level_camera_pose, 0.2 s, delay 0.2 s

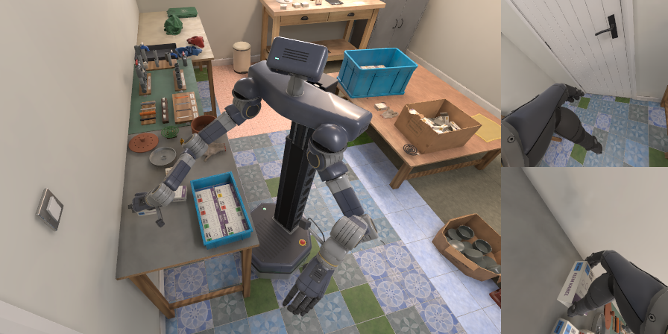R -445 974 634, -10 87 48, -98 0 -19, 89, tips 15 -7 124, 23 97 125, 6 97 125, -10 42 57, -22 42 51. L 148 805 248, -18 98 4, 57 7 82, 96, tips 15 12 123, 21 -106 124, 4 -106 125, -13 -107 122, -28 -104 102. Base. Camera 1070, 1 74 67, 100 -1 0
R389744409490587548402500481089t500500500i500500500m500500500r500500500l500500500 L537701312482598504557507582096t500500500i500500500m500500500r500500500l500500500 B500500500

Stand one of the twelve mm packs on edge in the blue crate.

R389735409490587549402500481074t499521503i499490501m500488500
